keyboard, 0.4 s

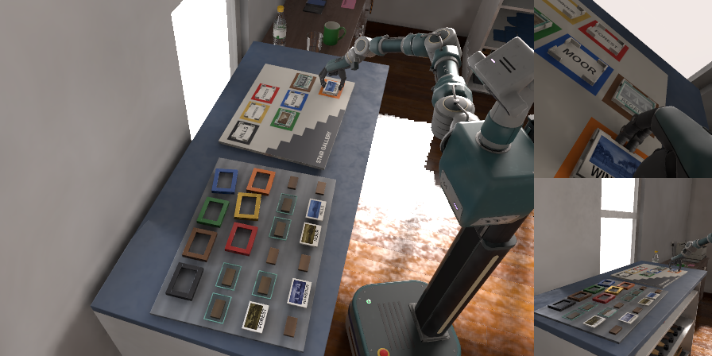R 281 1115 1491, -1 100 -1, -94 -1 34, 49, tips 15 14 124, 24 78 125, 6 78 125, -10 43 56, -22 42 51. Base. Camera 1144, 1 75 66, 100 -1 0

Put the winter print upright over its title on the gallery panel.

> r3 z8 thumb -1 -19 2 index 1 12 1 middle 0 10 2
